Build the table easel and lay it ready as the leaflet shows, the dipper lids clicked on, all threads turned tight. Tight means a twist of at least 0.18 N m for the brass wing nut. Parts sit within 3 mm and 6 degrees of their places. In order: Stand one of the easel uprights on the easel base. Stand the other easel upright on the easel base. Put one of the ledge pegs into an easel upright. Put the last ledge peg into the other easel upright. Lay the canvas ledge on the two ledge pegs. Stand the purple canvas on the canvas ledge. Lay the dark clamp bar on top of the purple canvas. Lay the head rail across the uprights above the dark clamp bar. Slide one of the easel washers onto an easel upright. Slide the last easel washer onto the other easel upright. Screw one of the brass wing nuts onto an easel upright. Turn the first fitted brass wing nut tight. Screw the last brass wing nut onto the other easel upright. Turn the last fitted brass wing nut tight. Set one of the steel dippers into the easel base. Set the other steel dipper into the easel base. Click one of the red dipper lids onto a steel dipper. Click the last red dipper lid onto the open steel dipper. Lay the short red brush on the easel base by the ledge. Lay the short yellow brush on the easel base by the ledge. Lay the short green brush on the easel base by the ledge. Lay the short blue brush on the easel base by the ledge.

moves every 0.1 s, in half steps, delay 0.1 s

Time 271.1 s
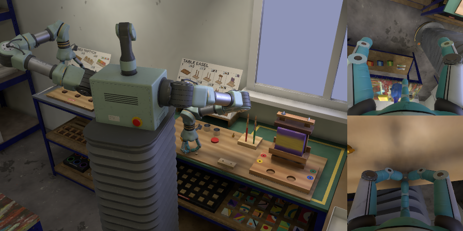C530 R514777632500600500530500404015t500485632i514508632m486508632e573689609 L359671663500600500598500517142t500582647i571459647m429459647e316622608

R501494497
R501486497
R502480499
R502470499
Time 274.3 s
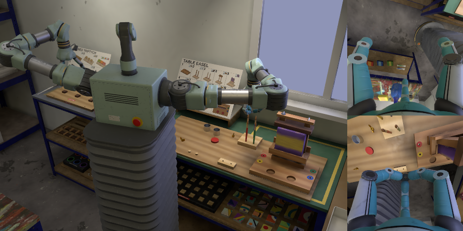C530 R595705615501600502524502403015t500485632i514508632m486508632e593651544 L359671663500600500598500517142t500582647i571459647m429459647e316622608

R632426442499502498500
R634434436499504498500
R635448431
R635464426
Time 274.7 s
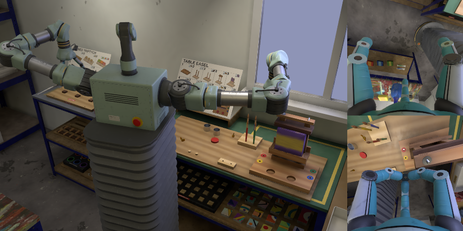C530 R617694605501600502522502403015t500485632i514508632m486508632e593651539 L359671663500600500598500517142t500582647i571459647m429459647e316622608

R632484421
R623504421
R607522425498500496500
R589530433
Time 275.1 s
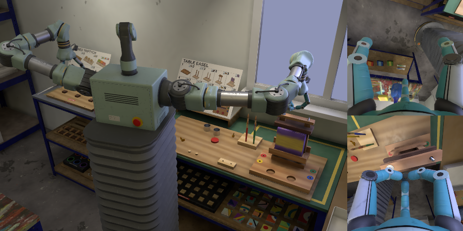C530 R637694592501600502522502402015t500485632i514508632m486508632e592651539 L359671663500600500598500517142t500582647i571459647m429459647e316622608

R563532448
R541528462
R523518479
hold
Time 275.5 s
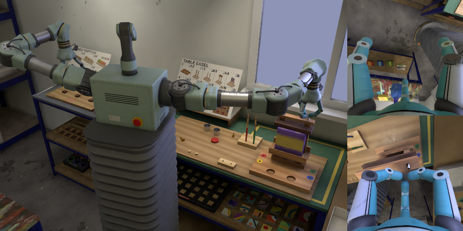C530 R646699585502600502522502402015t500485632i514508632m486508632e592652539 L360671663500600500598500517142t500582647i571459647m429459647e316622608

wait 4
R498496496
hold
hold
hold
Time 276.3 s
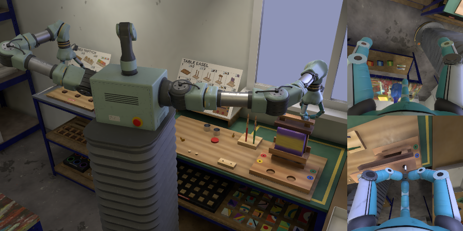C530 R646699585502600502522501402015t500485632i514508632m486508632e592652539 L360671663500600500598500517142t500582647i571459647m429459647e316622608

hold
R497496499
R496496500
hold
R496496500
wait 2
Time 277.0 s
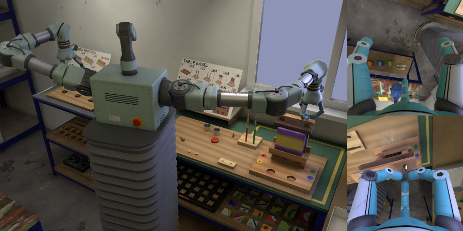C530 R646699585502600502522501402015t500485632i514508632m486508632e592652539 L360671663500600500598500517142t500582647i571459647m429459647e316622608

hold
R500498500
R505498504
R508500507
R509500509500502500500
R509500509
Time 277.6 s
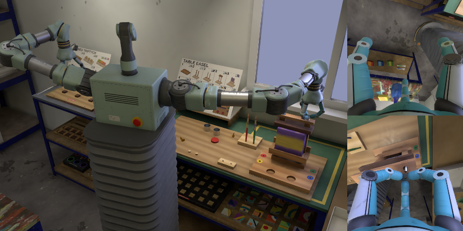C530 R647700586502600502522501402015t500485632i514508632m486508632e593651541 L360671663500600500598500517142t500582647i571459647m429459647e316622608

R508498507
R506498503
hold
hold
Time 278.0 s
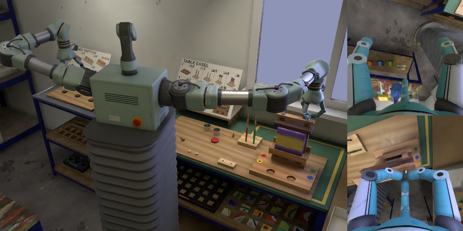C530 R649700587502600502521501402015t500485632i514508632m486508632e593651543 L360671663500600500598500517142t500582647i571459647m429459647e316622608

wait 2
R497498499
R497500499
R497504499
R497506499
R497508499
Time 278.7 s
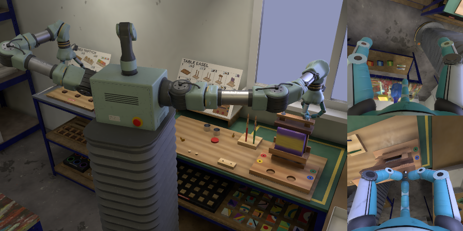C530 R649701587502600502521501402015t500485632i514508632m486508632e593651543 L360671663500600500598500517142t500582647i571459647m429459647e316622608

R497508499
R496508497t500501500
R496510497
R499510498
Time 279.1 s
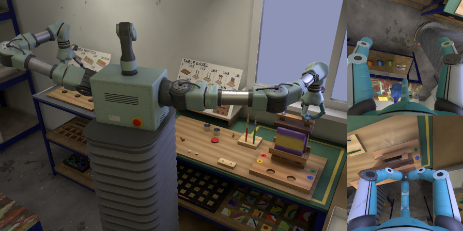C530 R649702587502600502521501402015t500485632i514507632m486508632e593651542 L360671663500600500598500517142t500582647i571459647m429459647e316622608

R499508498
hold
R497500499
hold
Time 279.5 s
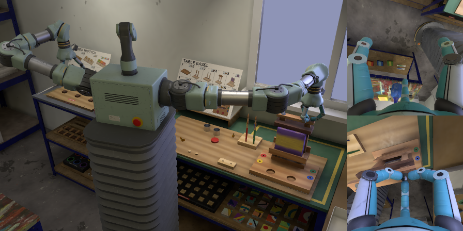C530 R649704587502600502521501402015t500485633i514507632m486508632e593652542 L360671663500600500598500517142t500582647i571459647m429459647e316622608

hold
hold
Ri496497497
Rt500501500i499499499m501500500
Rt500499500i501500500m499500500
